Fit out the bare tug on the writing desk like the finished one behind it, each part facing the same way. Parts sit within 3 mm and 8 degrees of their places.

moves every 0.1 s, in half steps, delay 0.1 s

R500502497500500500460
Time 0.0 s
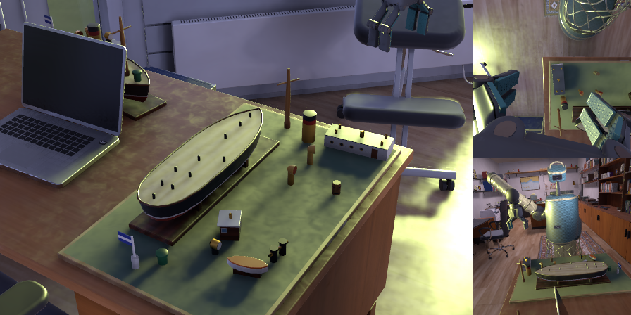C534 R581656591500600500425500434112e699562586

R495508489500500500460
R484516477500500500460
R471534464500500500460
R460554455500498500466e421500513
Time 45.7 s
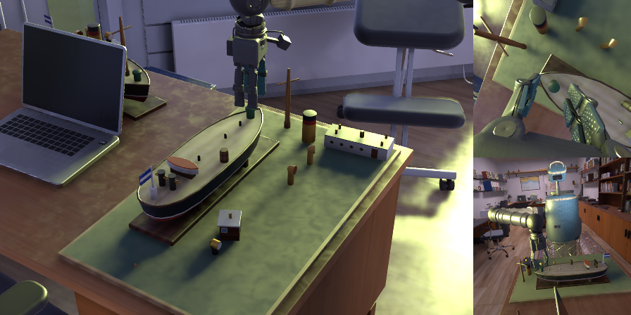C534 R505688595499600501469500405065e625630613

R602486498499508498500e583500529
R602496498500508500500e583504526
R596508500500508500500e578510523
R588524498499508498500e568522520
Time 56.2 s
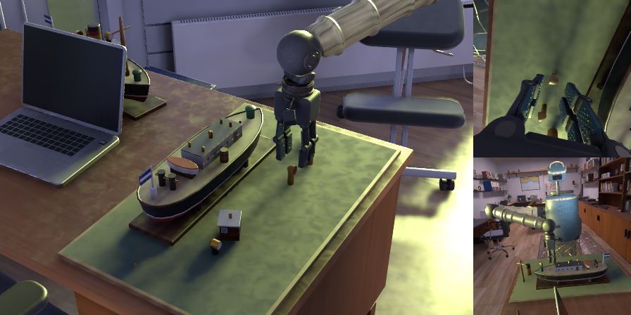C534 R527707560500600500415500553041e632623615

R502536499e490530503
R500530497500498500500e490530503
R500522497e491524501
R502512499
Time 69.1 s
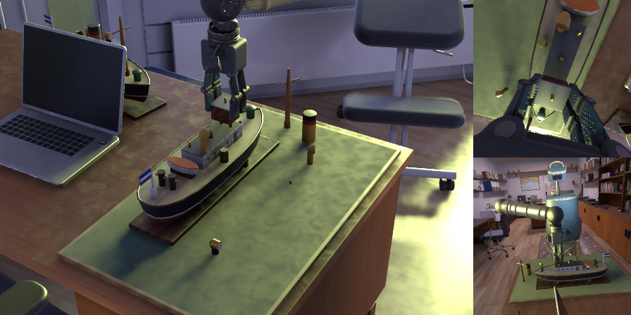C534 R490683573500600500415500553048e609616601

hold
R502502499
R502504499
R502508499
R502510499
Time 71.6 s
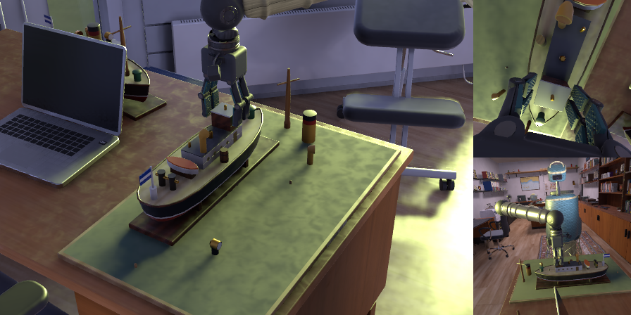C534 R490687573500600500415500553065e608618602

R505454496e496492495
R513434498502498499500e505484496
R530434503500492500476e518480504
R559456507500482500500e542488521
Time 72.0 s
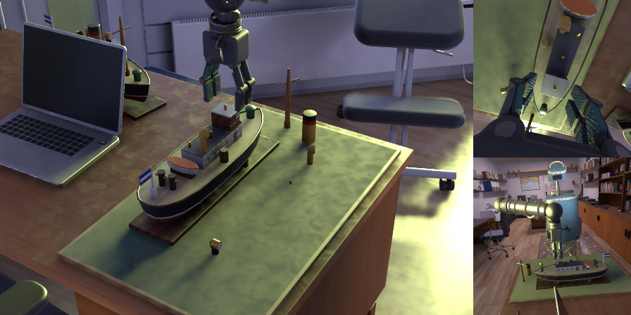C534 R493675573500600500414500550061e612612602

R584482511500474500500e563502536
R598502516500470500500e578512543
R599520515499470498500e580520543
R595546513499472498500e572536542
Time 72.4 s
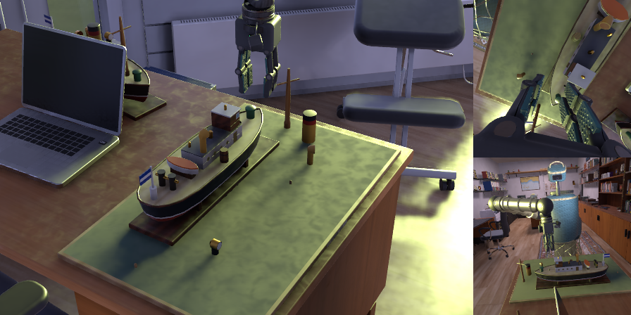C534 R513674576499600500405499531040e630611610

R583568512499474498500e559546537
R574586511500476497500e551554533
R566586509502480499500e544552527
R562588507500482500500e543556526
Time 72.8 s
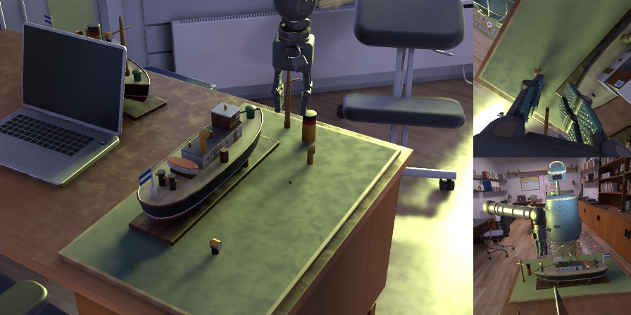C534 R529690579499600501401499514040e644620618

R554580506499484498500e531550519
R536570501499490498500e514542512
R517548500500494500500e502528506
R506522498e491520501
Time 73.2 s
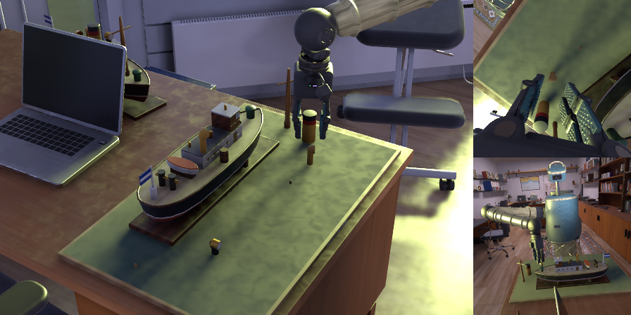C534 R537705580500600500400500505040e650627621

R502504499
hold
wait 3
R499500498
hold
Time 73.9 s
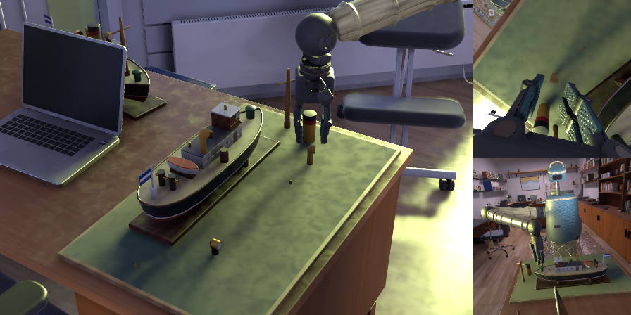C534 R537705580500600500400500505040e650627621

hold
hold
R502512499500496500500
R503526498500494500500
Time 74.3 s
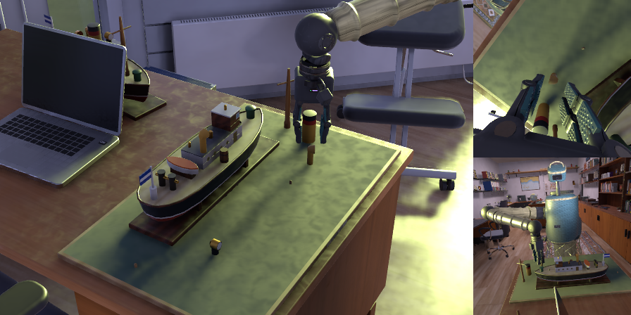C534 R537706580500600500400500504040e650628621

R502536496500494500500
R500536497e487528502
R502528499e490528503
R502520499
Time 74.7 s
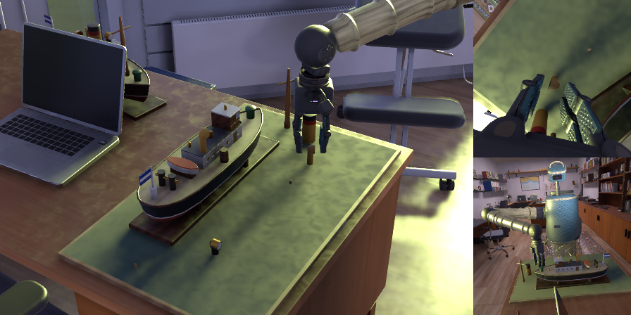C534 R537713580500600500400500501040e649631621

hold
hold
R500500497500500500460
hold
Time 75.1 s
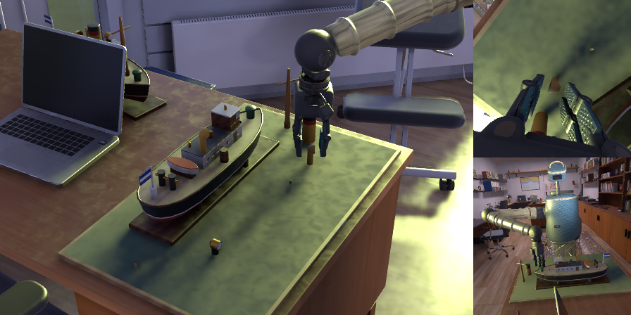C534 R537714580500600500400500501040e649632621

hold
hold
hold
hold
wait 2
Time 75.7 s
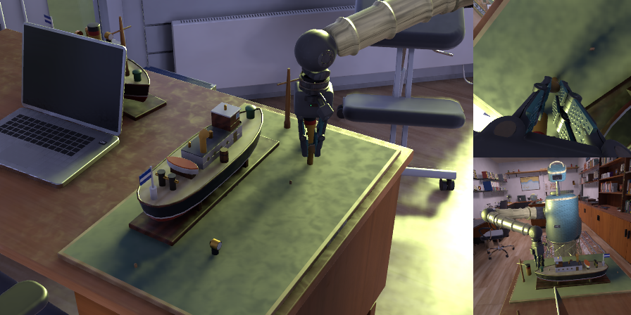C534 R537714580500600500400500501015e649632621

R502482499
R496460498
R479442491500492500500e473480490
R459436480502482499500e452482485
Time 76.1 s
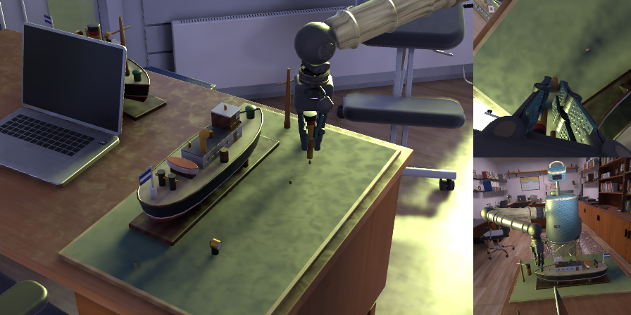C534 R536708580500600500400500501015e649629621

R442430475502474499500e439480480
R436424472500472500500e434478476
R432420470500470500500e431478473
R432422470500470500500e429478470
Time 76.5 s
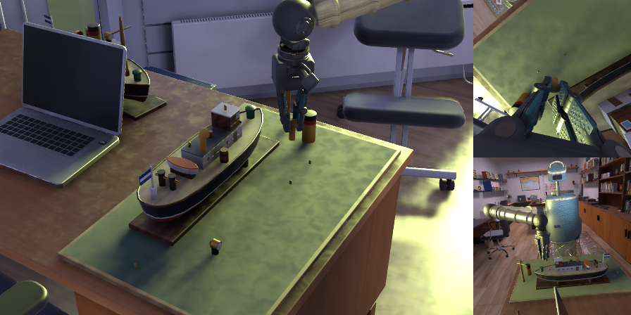C534 R522690574500600500402500478015e635621615

R429426470500470500500e427482467
R425432468501468502500e421486463
R418444465501464502500e415492458
R411454463500460500500e409498452
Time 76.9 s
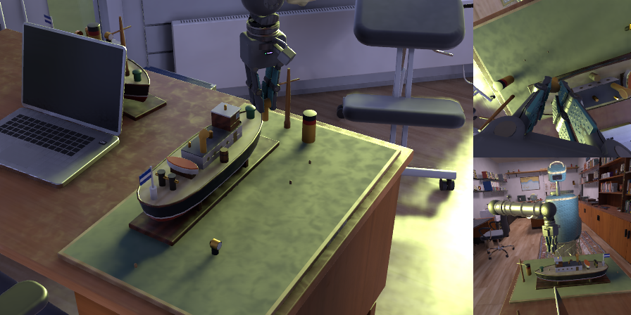C534 R508677568500600500409500459015e624617610

R405468460500460500500e403508447
R404480459501458502500e402512443
R404488459501458502500e403518437
R405492460501458502500e405522433
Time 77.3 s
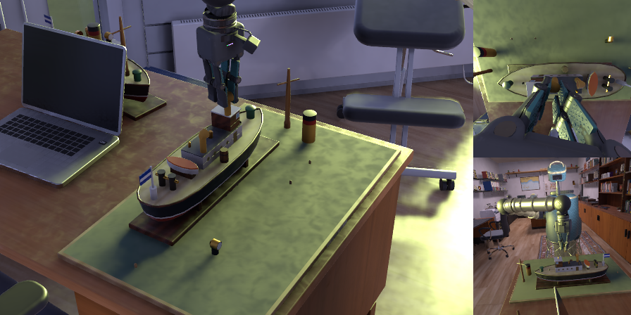C534 R487670560501600500426500432015e605616599

R417500466501464502500e418524438
R436506472501472502500e434526449
R461528484501482502500
R483548493501492502500
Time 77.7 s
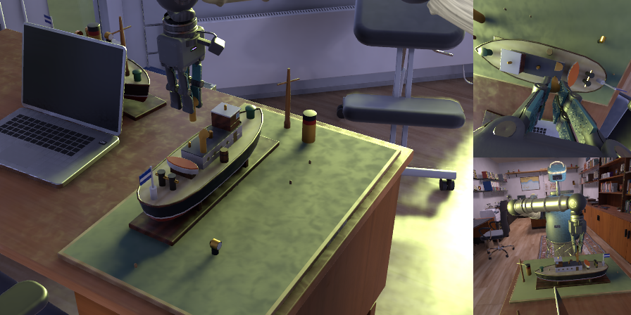C534 R470670553501600500445500417015e588618586

R496556498500498503500
R502548499
R503528498e491530501
hold
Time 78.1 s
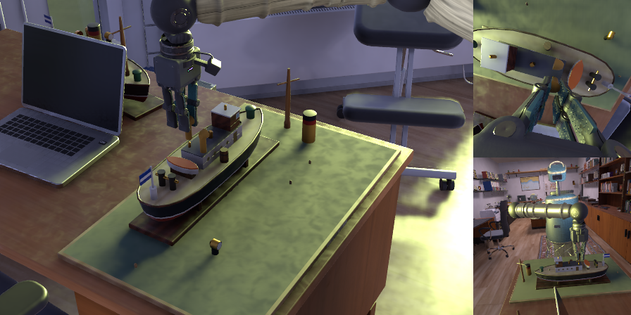C534 R469681553500600500447500415015e586623586

hold
hold
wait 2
R503502500
hold
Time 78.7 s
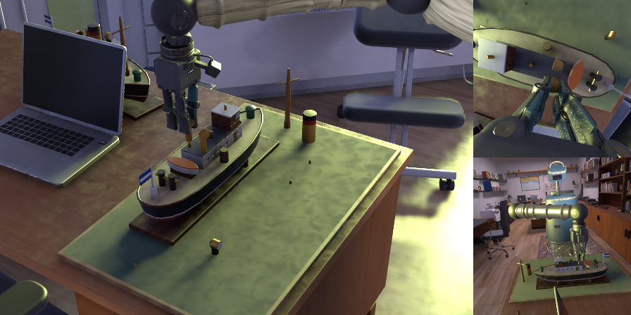C534 R469681553500600500447500415015e586624586

hold
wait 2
R502502499
R500506500500498500500
R500508500
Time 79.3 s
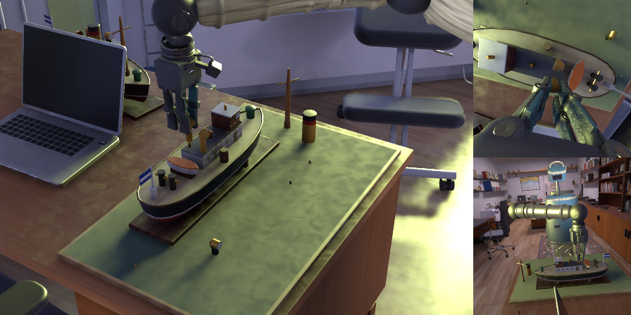C534 R469682553500600500447500415015e586624586

R500510500
R502512499
R503512498
R503510498
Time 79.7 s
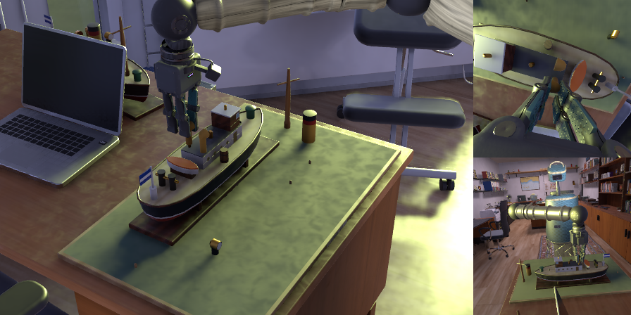C534 R469684553500600500447500415015e586625586

R502510499
R502512499
R500512497
hold
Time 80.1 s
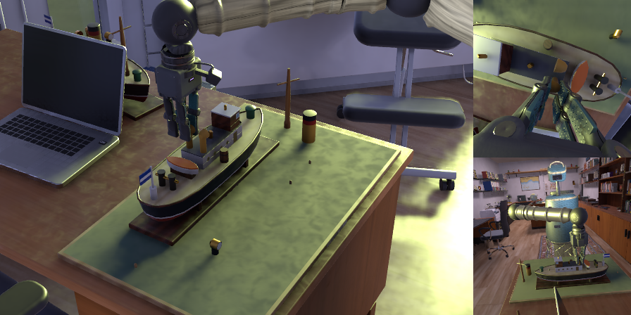C534 R469686553500600500447500415015e586626586

hold
R502502499
hold
hold
hold
R502500499
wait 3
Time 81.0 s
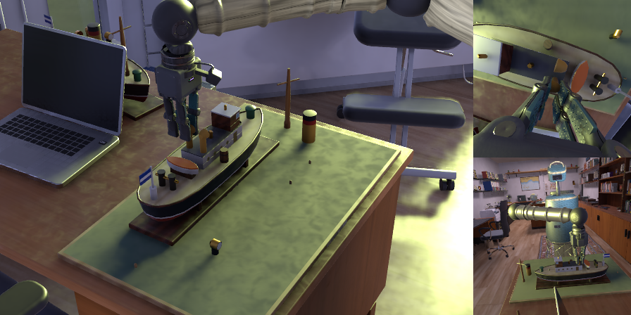C534 R469686554500600500447500415015e586625586

R502500499500500500516
hold
hold
hold
R500498497
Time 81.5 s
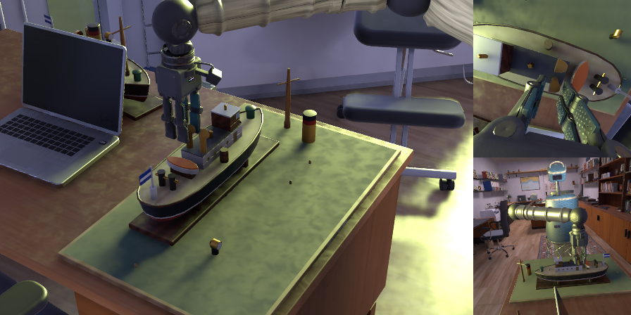C534 R469686554500600500447500415031e586625586

R500482497
R500462497
R503438493e493482487
R505426486e491478484
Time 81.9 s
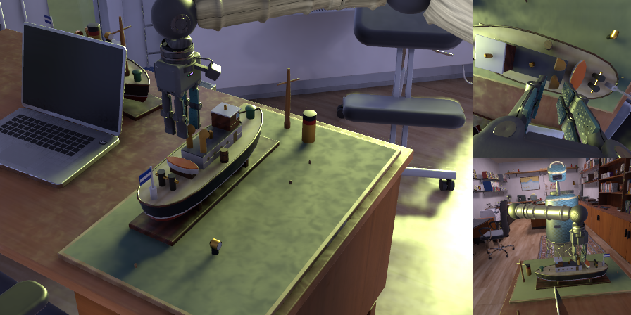C534 R469682554500600500447500415031e586623586

R510438466e491480484
R518462443500500500511e493486487
R524482421e492492489
R526498410e488498487
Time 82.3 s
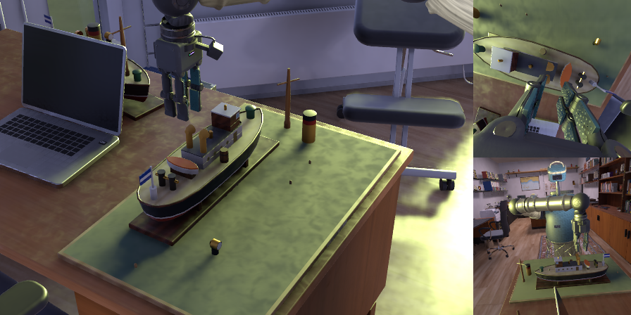C534 R471669545500600500447500415040e587615583

R524512416e486506488
R521524426e483518490
R520542432e483526493
R522560428500500500500e479532491
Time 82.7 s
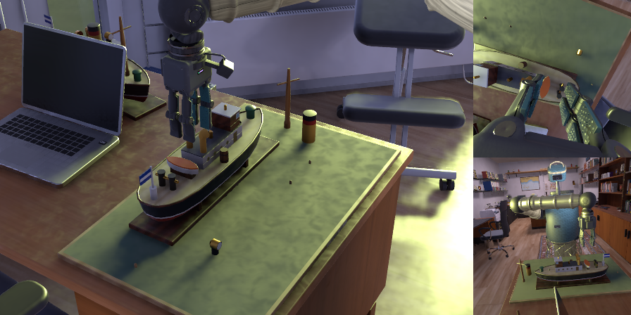C534 R476671529500600500447500415042e585615581

R522570425e477536489
R521572426e477538489
R519576434e479540491
R518582443e476548490
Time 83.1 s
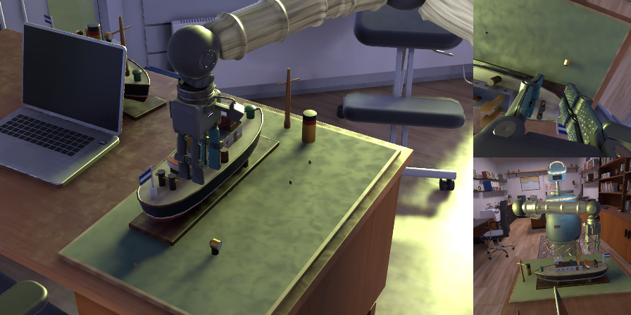C534 R480685514500600501447500415042e581620579

R514590455e477556492
R509588471e482554496
R507574485e486548498
R505550494e494536502
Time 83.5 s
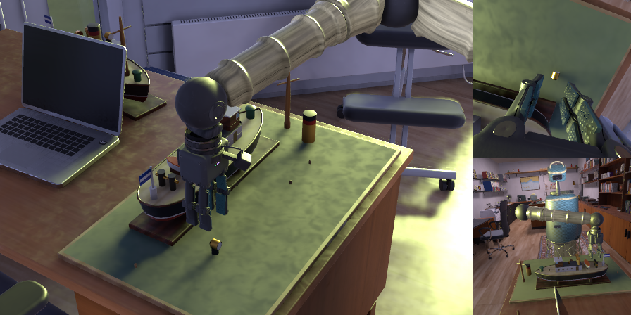C534 R483703504500600500447500415042e577628577

R502526496
hold
hold
R502504499
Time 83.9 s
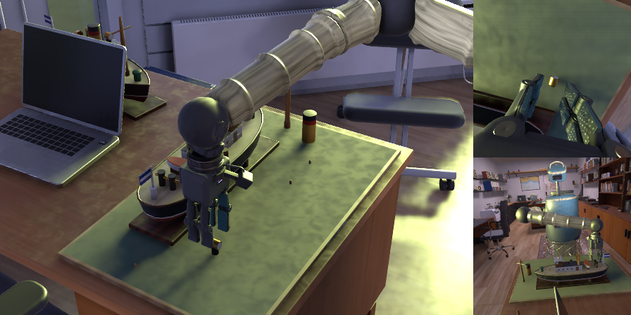C534 R483710503500600500447500415042e576632577

R501520502500498500500
R501534502
R500536500e497530502
R500528497e497530502
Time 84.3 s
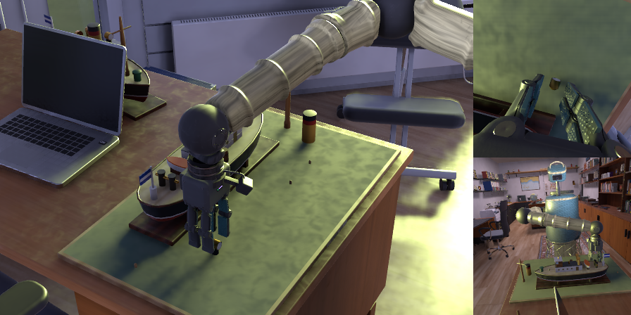C534 R483716504500600500448500415042e576634577

R502516499
hold
hold
R502500499500500500460
R502500499500500500460
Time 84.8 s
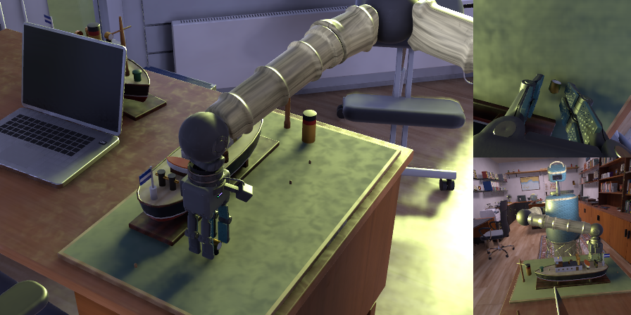C534 R483718504500600500448500415042e576636577

R502500499500500500460
hold
hold
hold
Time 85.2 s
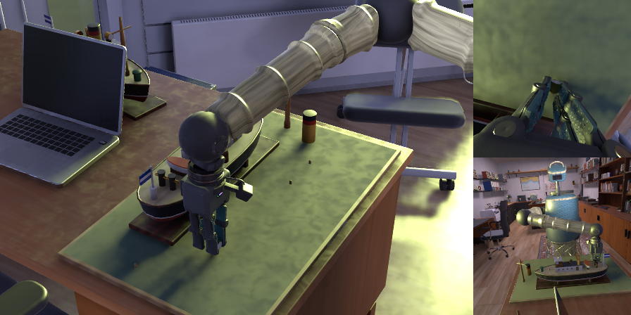C534 R483717504500600500448500415016e576636577

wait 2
R502480499
R501458502500496500500e504488502
R504436519500484500500e514482512
R505422538500474500500e524478522
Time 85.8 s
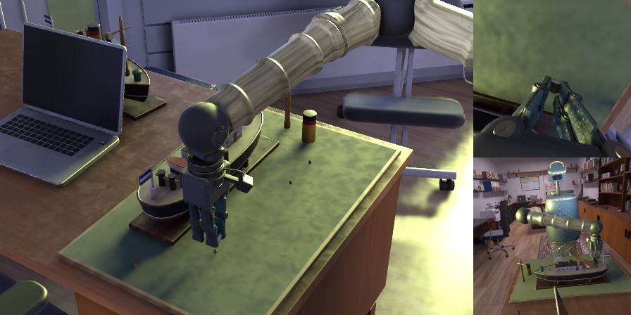C534 R483711505500600500450500413016e576633578

R505414555500464500500e531474529
R506414563500456500500e535476531
R509420570502452499500e535484531
R508424576502448499500e535490531
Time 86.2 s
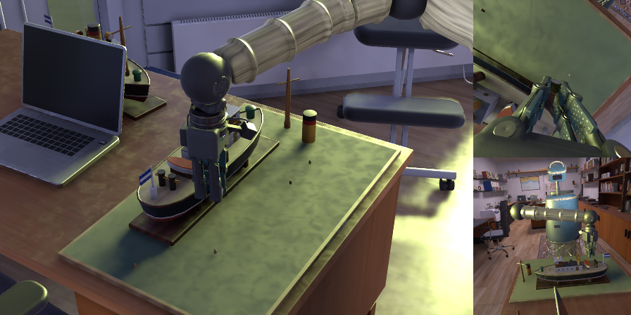C534 R484691519500600500482500402016e585624585

R509426580502444499500e534490530
R509432580500444497500e534488527
R510444582499442498500e532496527
R509458587500440500500e531508529
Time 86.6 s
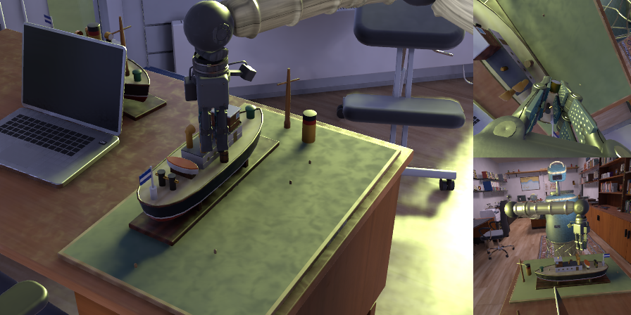C534 R486676537500600500524500403016e594621592

R508478593500436500500e529522531
R510490599502432499500e528524529
R511500598502432499500e527526527
R509502595501434502500e526526526
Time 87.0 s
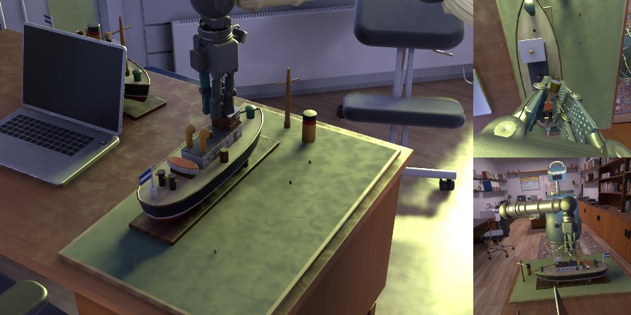C534 R487673556500600500562500422016e600623597

R507510571501450502500e516526518
R506516545502468499500e507524510
R503512518502484499500
hold
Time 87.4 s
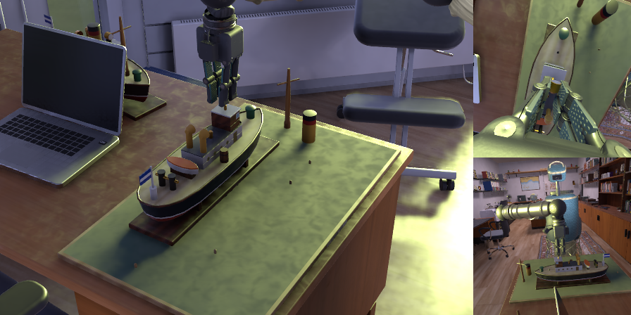C534 R489675570500600500584500446016e605626602

hold
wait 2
R500502497
R498504497500498500500
R498508497
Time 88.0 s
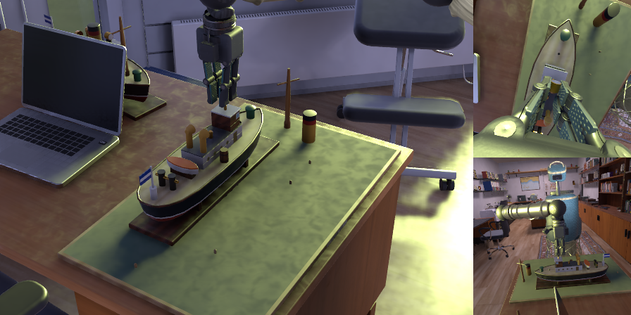C534 R489675570500600500585500447016e605626602

R500510497
R502512499
R502512499
R500512497
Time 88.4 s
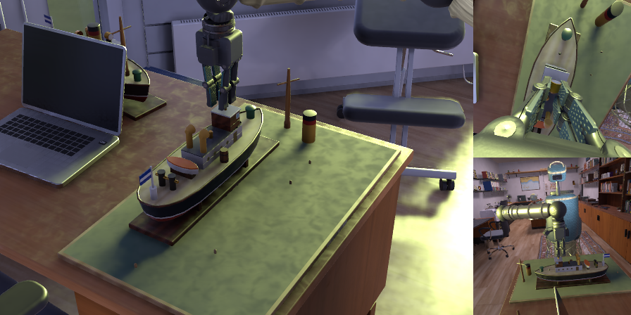C534 R488677570500600500585500447016e605627602

R500512497
R503510498
R503510498
hold
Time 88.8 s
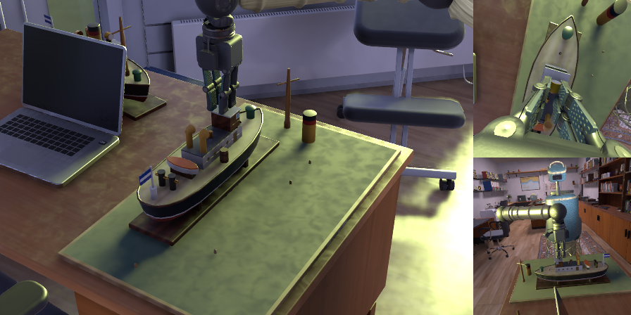C534 R488680570500600500585500447016e605628602

hold
R502500499500500500500
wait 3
R500500497500500500517
hold
